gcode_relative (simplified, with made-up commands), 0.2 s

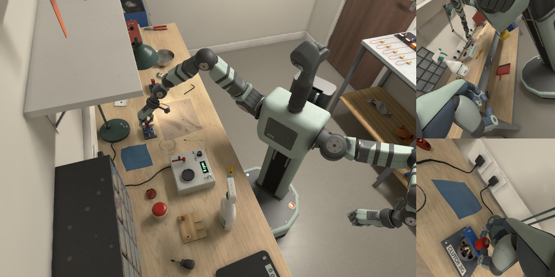R 416 -578 60, 0 0 -100, 93 -36 0, 3, tips 8 29 91, 23 51 93, 6 38 59, -9 35 53. L 249 430 115, -1 0 -100, -34 94 0, 6, tips 14 -26 90, 15 -53 92, 5 -36 63, -9 -34 56. Base. Camera 924 238 1115, -48 -39 -79, -65 76 2

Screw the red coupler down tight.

T1 G91 G1 X0.0 Y0.0 Z0.0 A0.0 B0.0 C0.0 S0.0
T1 M100 (thumb) 1.5 -0.6 -1.2
T1 M100 (index) -0.9 0.5 -0.7
T2 G91 G1 X0.0 Y0.0 Z0.0 A0.0 B0.0 C0.0 S5.8
